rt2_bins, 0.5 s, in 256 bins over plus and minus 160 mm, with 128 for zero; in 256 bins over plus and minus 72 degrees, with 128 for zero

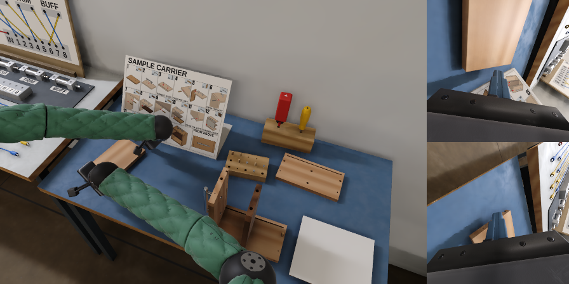R 745 315 34, 16 69 -71, 17 69 71, 0. L 974 262 34, 16 69 -71, 16 69 70, 0. Base. Camera 363 -307 931, 60 24 -76, 38 -93 0

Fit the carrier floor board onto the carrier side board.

0 135 127 116 128 128 128 255 121 130 117 129 128 129 255 128 128 128
